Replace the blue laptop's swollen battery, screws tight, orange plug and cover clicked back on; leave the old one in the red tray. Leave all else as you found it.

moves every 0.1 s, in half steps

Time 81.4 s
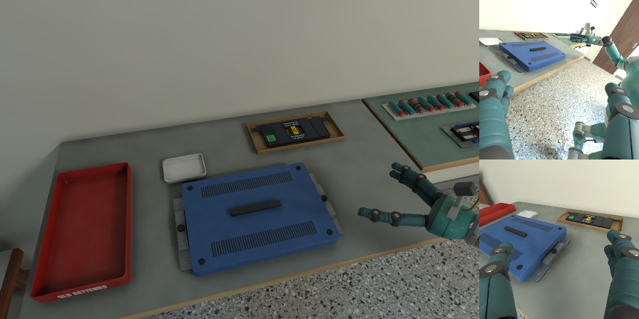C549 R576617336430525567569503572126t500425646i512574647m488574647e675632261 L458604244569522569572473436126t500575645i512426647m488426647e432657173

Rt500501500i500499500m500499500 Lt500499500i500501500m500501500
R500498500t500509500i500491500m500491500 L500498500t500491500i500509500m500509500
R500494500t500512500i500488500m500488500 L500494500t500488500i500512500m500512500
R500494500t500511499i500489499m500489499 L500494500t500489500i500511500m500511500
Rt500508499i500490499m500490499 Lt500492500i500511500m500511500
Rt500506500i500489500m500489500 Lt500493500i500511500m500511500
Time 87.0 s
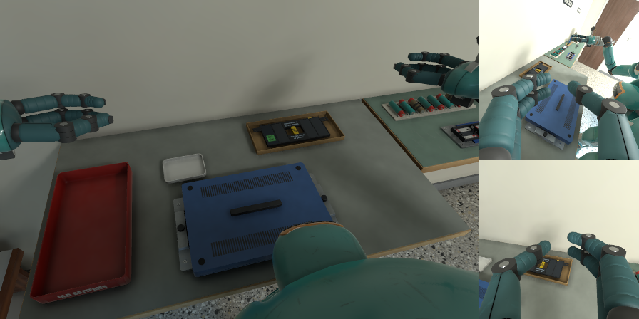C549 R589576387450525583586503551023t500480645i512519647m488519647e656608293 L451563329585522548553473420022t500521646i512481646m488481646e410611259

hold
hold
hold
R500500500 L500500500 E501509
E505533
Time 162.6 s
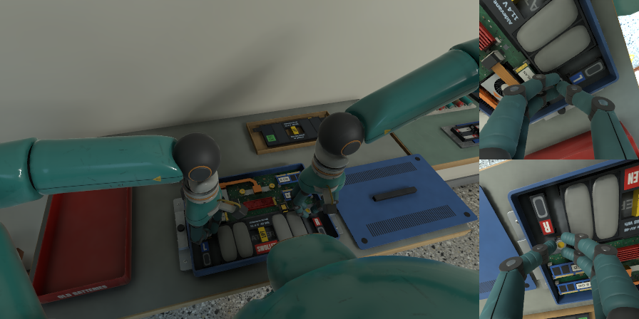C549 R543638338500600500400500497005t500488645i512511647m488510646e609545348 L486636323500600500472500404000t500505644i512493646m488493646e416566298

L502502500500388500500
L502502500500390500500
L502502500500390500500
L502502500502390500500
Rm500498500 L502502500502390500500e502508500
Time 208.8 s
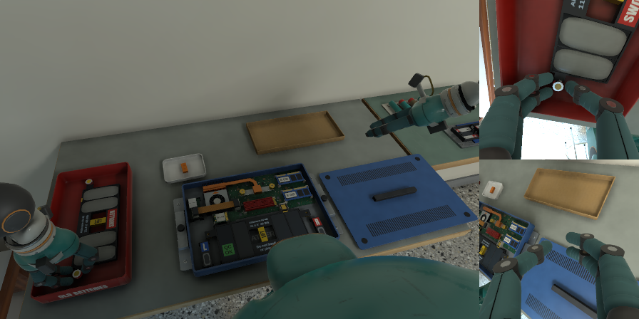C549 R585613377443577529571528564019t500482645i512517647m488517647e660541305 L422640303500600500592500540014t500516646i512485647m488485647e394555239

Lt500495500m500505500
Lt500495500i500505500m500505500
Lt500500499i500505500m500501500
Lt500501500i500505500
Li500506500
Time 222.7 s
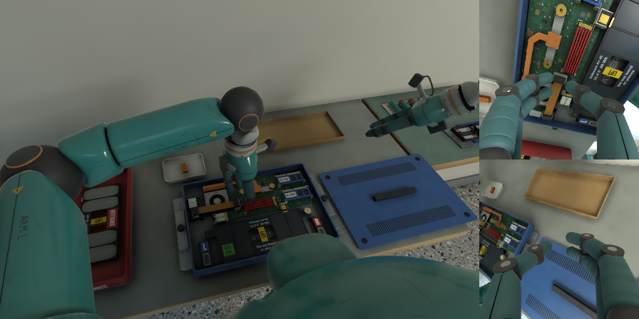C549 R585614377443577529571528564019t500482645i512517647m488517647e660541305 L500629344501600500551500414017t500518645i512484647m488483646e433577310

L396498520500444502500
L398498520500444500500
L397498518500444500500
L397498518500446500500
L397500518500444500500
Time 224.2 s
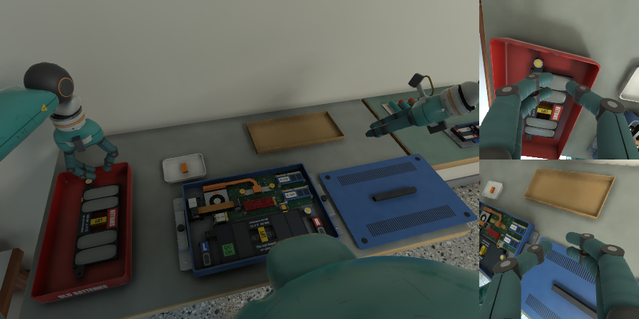C549 R585613377443577529571528564019t500482645i512517647m488517647e660540305 L417630359500600500591500542017t500518645i512484647m488483646e406572285

L449516508502494500500
L464514505
L484508504
L498502501
L500498500500500502500
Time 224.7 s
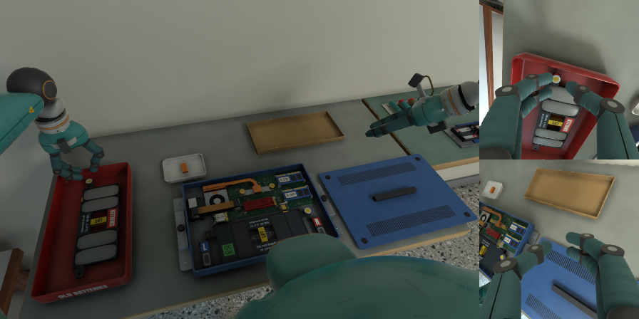C549 R585613377443577529571528564019t500482645i512517647m488517647e660540305 L409633361500600500589500545017t500518645i512484647m488483646e407572285

hold
hold
L500504500
L500508500
L500510500
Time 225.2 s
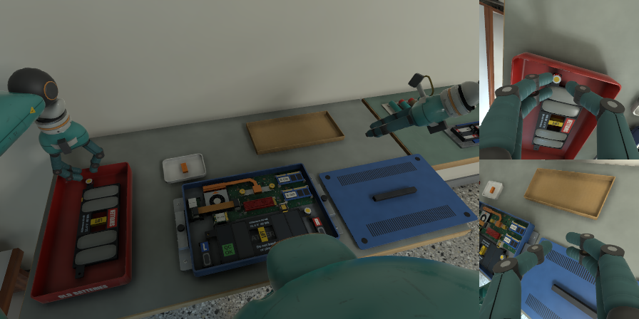C549 R585613377443577529571528564019t500482645i512517647m488517647e660540305 L409633360500600500589500545017t500518645i512484647m488483646e407573285

L500512498
L499512498
L499512498
L498512500
L500512500
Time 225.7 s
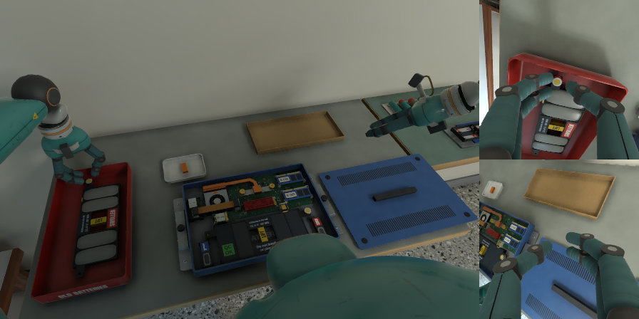C549 R585613377443577529571528564019t500482645i512517647m488517647e660540305 L409636360500600500589500545017t500518645i512484647m488483646e407574285

L500510500
L500510500
L500512500
L500512500
L500512500
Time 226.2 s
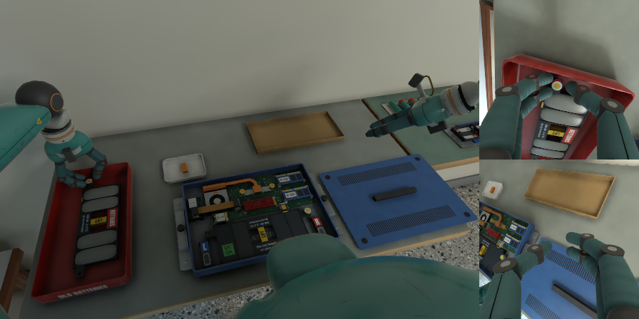C549 R585613377443577529571528564019t500482645i512517647m488517647e660540305 L409640360500600500589500545017t500518645i512484647m488483646e407575285

L500510498
L500510498500504500500
L500506500500518500500
L500504500500532500500
L500500500500494500500m500500501
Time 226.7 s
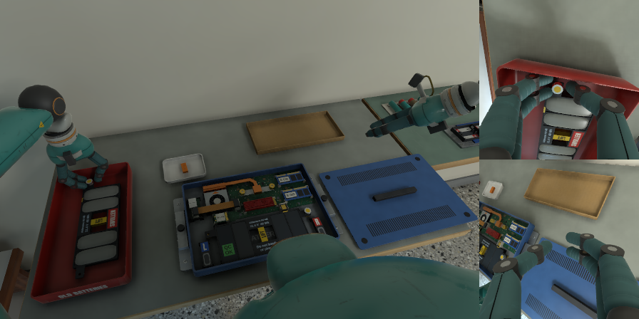C549 R585613377443577529571528564019t500482645i512517647m488517647e660540305 L409642360500600500594500533017t500518645i512484647m488483646e407576285

hold
hold
hold
hold
hold
L500502500500516500500
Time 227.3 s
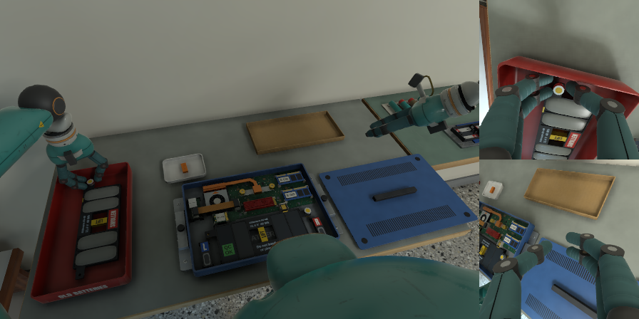C549 R585613377443577529571528564019t500482645i512517647m488517647e660541305 L409641360500600500591500542017t500518645i512484647m488483647e407576285

L500502500500530500500
L500502500500522500500
L500500500500508500500
hold
hold
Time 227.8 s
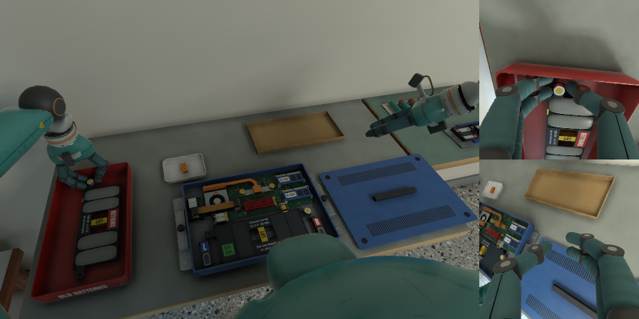C549 R585613377443577529571528564019t500482645i512517647m488517647e660540305 L409642360500600500596500528017t500518645i512484647m488483647e407576285

L500498498500506500500
L501498496500514500500
L503496497500520500500
L505496497498524500500
L505496497498522500500
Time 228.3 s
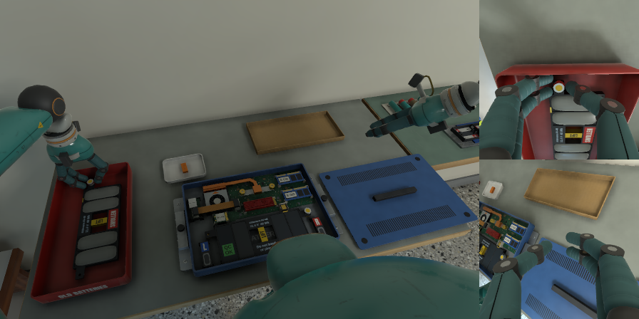C549 R585613377443577529571528564019t500482645i512517647m488517647e660540305 L409641359500600500599500515017t500518645i512484647m488483647e407575285

L502498499500516500500
hold
L500500500500502500500
hold
hold
Lt500495500i500506500m500506500
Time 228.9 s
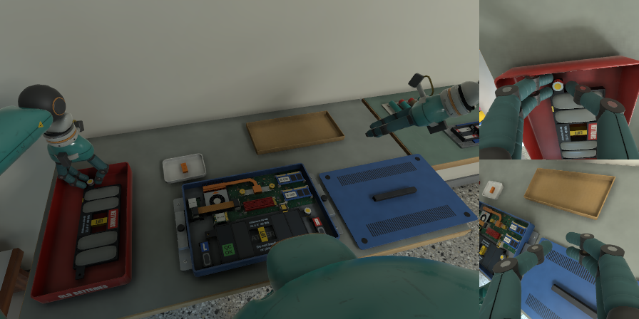C549 R585613377443577529571528564019t500482645i512517647m488517647e660540305 L410641359500600500600500507017t500518645i512484647m488484647e406575284

hold
Lt500495500i500506500m500506500
Lt500495500i500506499m500506499
Lt500501500i500506500m500501499
Lt500498499i500502499m500503499
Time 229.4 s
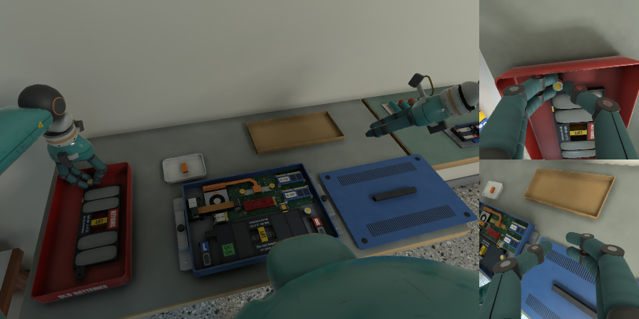C549 R585613377443577529571528564019t500482645i512517647m488517647e660540305 L410641359500600500600500507008t500514646i512491647m488488647e406575284

Lt500494497i500503498m500506498
Lt500492497i500503498m500506498
hold
hold
Lm500506498
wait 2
Li500504498
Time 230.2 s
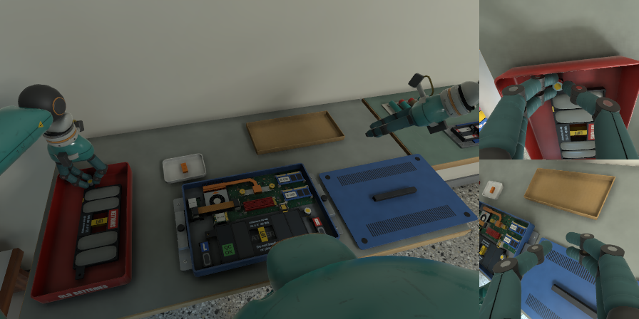C549 R585613377443577529571528564019t500482645i512517647m488517647e660540305 L410641359500600500600500507005t500513645i512491647m488489647e406575284

Lt500493497
hold
L500498500m500507497
L500492500i500505498
L500484500
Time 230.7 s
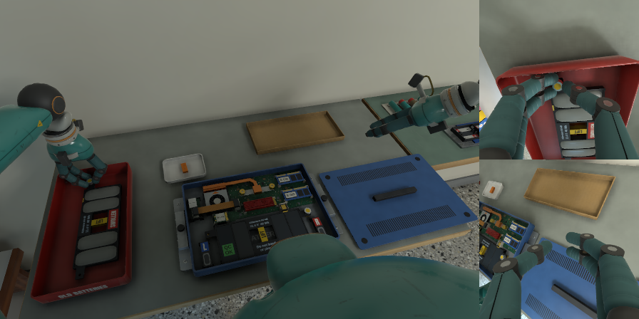C549 R585613377443577529571528564019t500482645i512517647m488517647e660541305 L410639359500600500600500507005t500512645i512491646m488490647e406575284

L500476500t500493497
L500468500t500492497
L500460500
L500466500
L500484500i500506498
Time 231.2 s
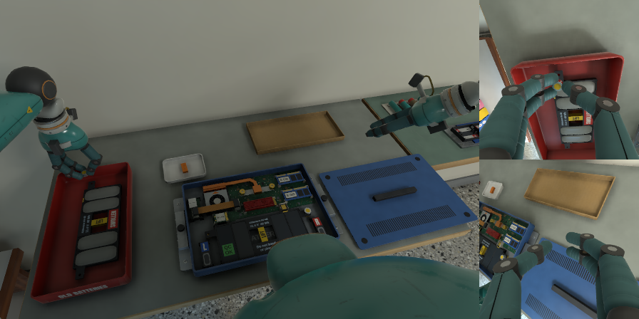C549 R585613377443577529571528564019t500482645i512517647m488517647e660540305 L410631359500600500600500507005t500512645i512491646m488490647e406571284

Lm500507497
hold
L500500500
R488504489497502495500 L512496493
R468512471489508487500 L535492484500498500500
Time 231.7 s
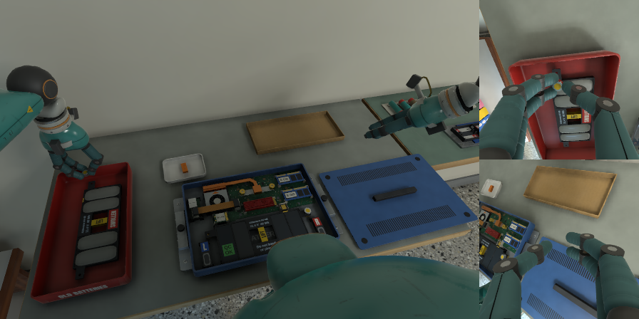C549 R583614375446579529573528563019t500482645i512517647m488517647e660540305 L412630358500600500600500507005t500512645i512491646m488490647e405571284

R448520454482514479500 L554490472500492500500
R436524443479518476500 L570490466500484498500
R429526439478520474500 L579490462500476498500
R423528436477522469500 L584494459498464500500
R420530433475522467500e409494603 L587498458498454500500
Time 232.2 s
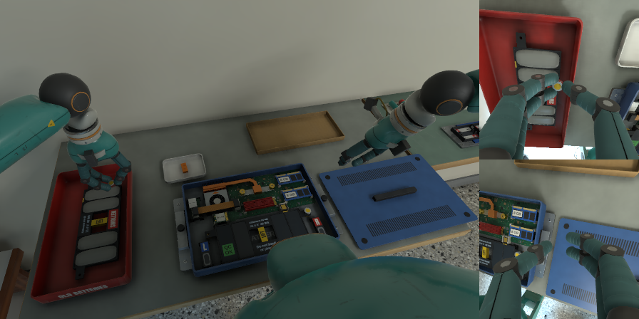C549 R565622359472594518588518544019t500482645i512518647m488517647e649540321 L432628348499600500595501530005t500512645i512491646m488490647e403570279

R418532430475522469500e386492604 L589500458500448498500
R420532431475522469500e369496595 L587500458500446498500
R424532434476522471500 L587502458499446498500
R431530438479518476500 L589500458498446500500
R446530452487510486500 L588500460500446500500
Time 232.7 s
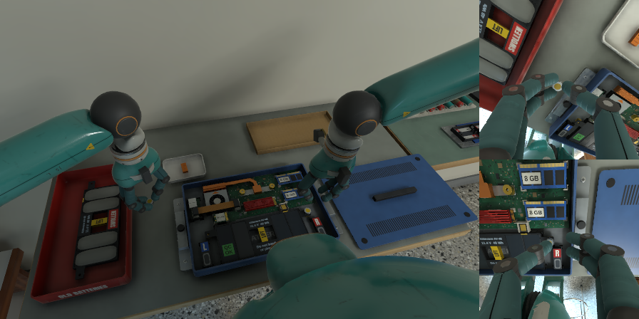C549 R545630341499600501597501525019t500482645i512518647m488517647e616540345 L456628336500600500569500572005t500512645i512491646m488490647e404573282

R465524469495504495500 L588500460500446500500
R483514484499502498500 L589500458500444498500
L584500459500448498500
L578506462498458500500
R502500500500500502500 L568512467498470500500
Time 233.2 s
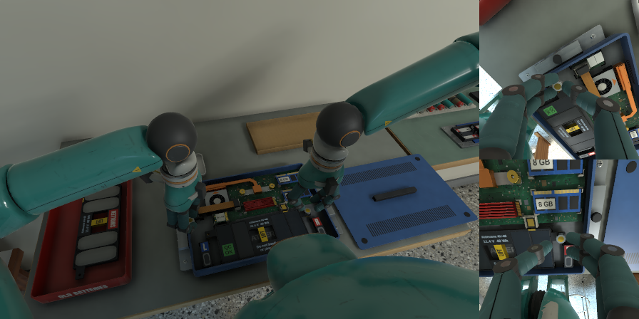C549 R542633338501600500597499524019t500482645i512518647m488517647e608543348 L479629325500600500532500595005t500512645i512491646m488490647e412579291

L554516474500484500500
R500500500 L537516482500492500500
L519510490
hold
hold
hold
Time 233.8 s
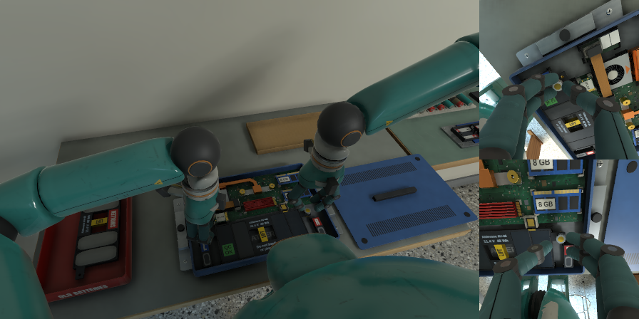C549 R542633338500600500597500524019t500482645i512518647m488517647e609543348 L486631322500600500526500597005t500512645i512491646m488490647e416583295

L500504502
L501508504
L500510506
L500510506
L501510504
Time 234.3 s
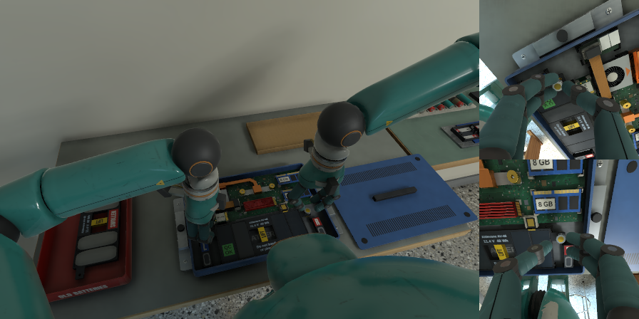C549 R542633338500600500597500524019t500482645i512518647m488517647e609543348 L486633323500600500526500597005t500512645i512491646m488490647e417584295

L501510504
L501510504
L499510504
L500510502
L500512500
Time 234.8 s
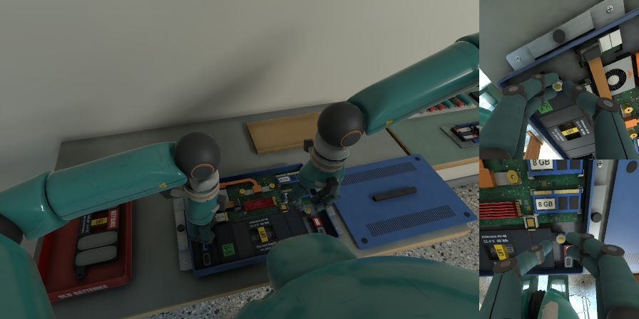C549 R542633338500600500597500524019t500482645i512518647m488517647e609543348 L486636324500600500526500597005t500512645i512491646m488490647e417585295

L500512498
L500510500
L500498500
hold
hold
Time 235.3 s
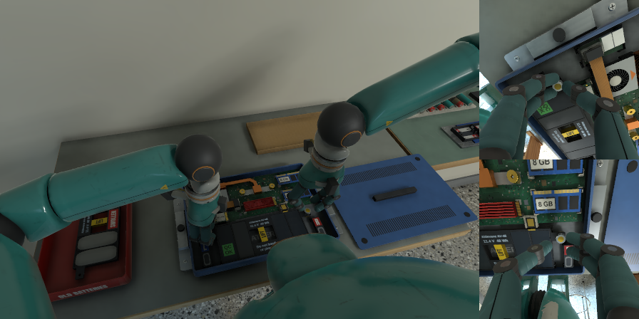C549 R542633338500600499597500524019t500482645i512518647m488517647e609543348 L486637324500600500526500597004t500513645i512492646m488490646e417586295

hold
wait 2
Lt500494498i500503499m500504499
R500500500500492500500 L498498500500494500500t500499500i500501500m500501500
R500514498500454500500 L498492500500460500500t500501500i500499500m500499500
R502528499500412500500 L498488501500422500500t500502500i500498500m500498500
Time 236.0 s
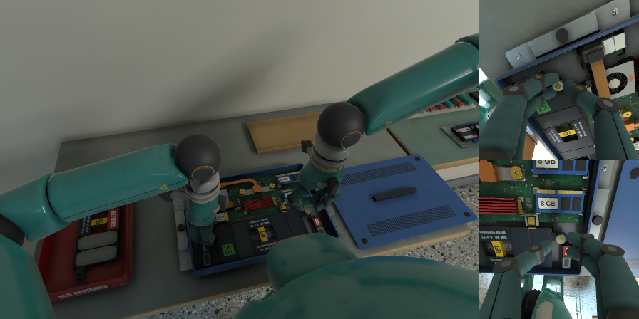C549 R542634338500600500593500538019t500482645i512518647m488517647e609544348 L486637324500600500513500599007t500514646i512491647m488488647e417586295

R502522499500394502500e497510503 L498490501500404500500t500503499i500496499m500497499
R502506499501390502500e498496500 L498496501500402500500t500505500i500493500m500495500e498498500
R502500499501388502500 L498500500500400500500t500503500i500493500m500495500e496488499
R502498500502388500500 L499500498502400500500t500502500
R502500500502388500500 L499500498500400500500
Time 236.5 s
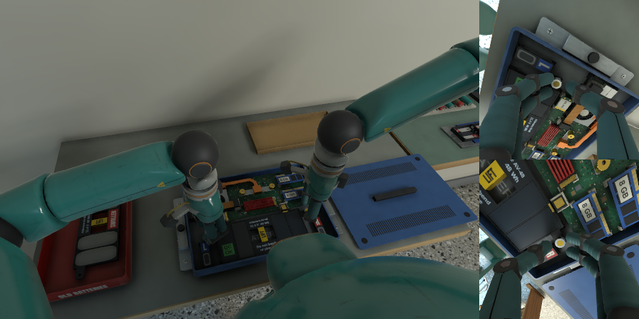C549 R543636338500600500515500599019t500482645i512518647m488517647e609544348 L485635324500600500429500571017t500518645i512484646m488483647e417586294

R500502500500388500500 L500502498500402500500
R502500500500390500500e498494500 L500508500500402500500
R502500500500390502500 L500512500500408500500
R502500500501388502500 L499512498500442500500
R501502502502388500500e498496500
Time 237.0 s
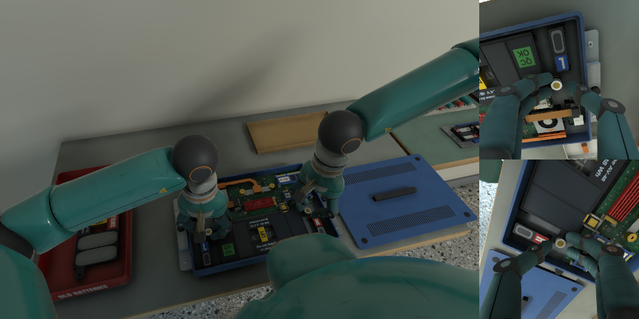C549 R543637338500600500422500563019t500482645i512518647m488517647e609544348 L485637324501600500400500498018t500518645i512483646m488483647e418592292

R500506502502390500500 L500504500
R498512501500396500500 L500504502500500502500
R500512500500434500500
R501506502
R502504500
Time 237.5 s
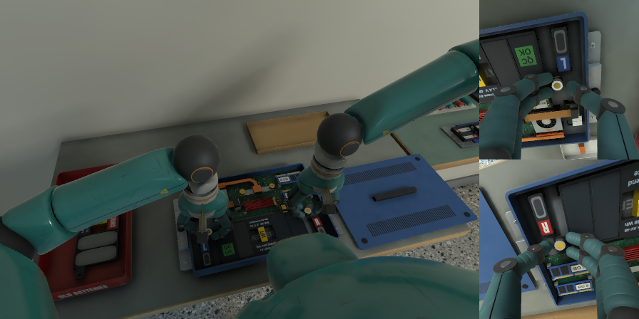C549 R543638338500600500400500497019t500482645i512517646m488517647e608545348 L485637324500600500400500497018t500518645i512483646m488483646e418592293

hold
Lm500499501
hold
Rt500504500i500497500m500496500 Lt500496500i500503500m500503501
R502502500t500505500i500496500m500495500 L498502500i500504500m500504500
R502500500t500505500m500495500 L498500500t500496500m500504500
Rt500505500i500501500m500495500 Lt500496500i500504500m500505500
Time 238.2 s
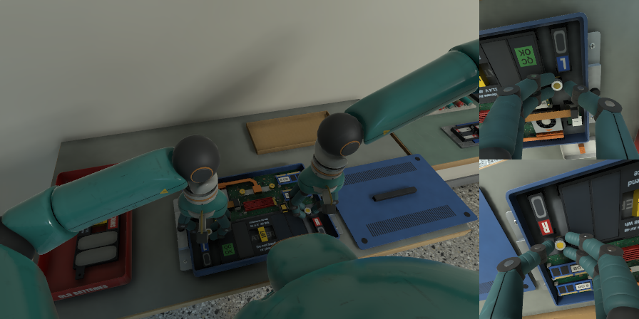C549 R543638338500600500400500497011t500486646i512516646m488513647e609545348 L485637324500600500400500497011t500514645i512486646m488486646e418592293

R500500500t500499500m500495500 Lt500496500i500504500m500504500
Rt500499500m500495500 Lt500496500i500501500m500504500
Rt500503499i500499500m500499499 Lt500499500m500501500
R500500500t500508497i500496499m500498498 Lt500496498i500504499m500503499
Lt500492496i500508497m500506497
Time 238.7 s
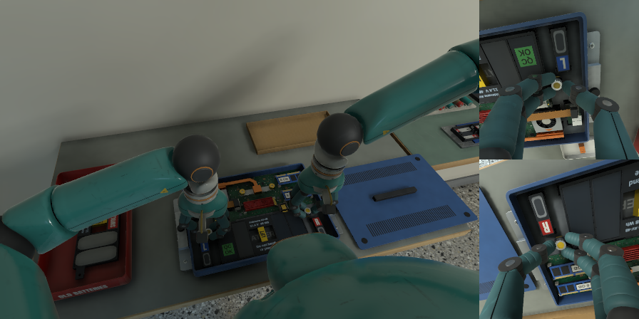C549 R543638339500600500400500497008t500488645i512515646m488510646e608545348 L485637324500600500400500497007t500512645i512487647m488488647e418592293

Rt500506498 Lt500490495i500509496m500508496
R498498500500508500500t500506498i500498499m500496499 L500500500500508500500
R499498498498546500500i500497499e498496500 L500500500500546500500t500490496i500508497m500507498
R499500498498588500500t500508497i500496499m500495498 L500498502500588498500
R497500497500608500500t500509496m500494497 L500498502498608500500
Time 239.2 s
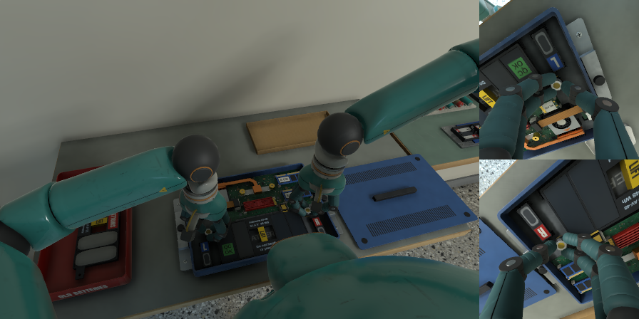C549 R543638338500600499409501540006t500488645i512513645m488510646e609545348 L485637324500600500408500540005t500511645i512488646m488489646e418590293

R497500497500610500500t500510496i500496499m500493497e500502502 L500500500498610500500
R496500499498610500500 L498500500500610500500
R496500499498612500500 L495502495500612502500
R496500501500612498500e498502500 L491504494499612504500
R496500501500612498500 L485506494497614503500t500498500i500512497m500498501
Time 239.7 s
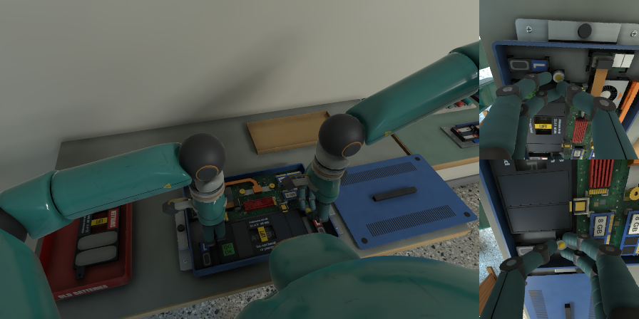C549 R543638338500600500489500599005t500489645i512513645m488509646e609546349 L489636324503600500488500599000t500504642i512482648m488495644e418585296

R496500501499612498500 L476506498499614506500i500512497
R496502501499608498500i500495498e501504502 L475504502501608504500i500510497m500500501
R495502503500568500500 L488508499500570502500t500499500i500510497m500502500
R497500503500524500500 Li500506498
L494510500t500498499i500506498m500502499
